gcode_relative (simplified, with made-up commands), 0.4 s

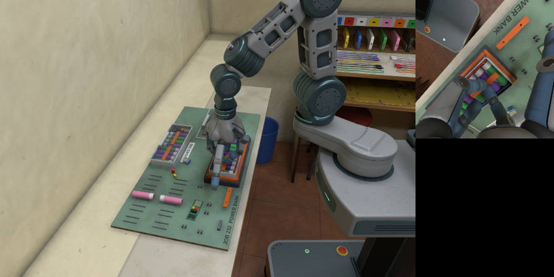R 442 -59 64, 0 0 -100, 97 -24 0, 0, tips 0 -8 157, 126 0 136, 0 8 157, -20 0 125. Base. Camera 458 687 686, 4 -81 -59, -100 -2 -3

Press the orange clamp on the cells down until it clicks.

G91 G1 X0.8 Y-4.2 Z2.4
M100 (middle) 0.0 3.3 1.6
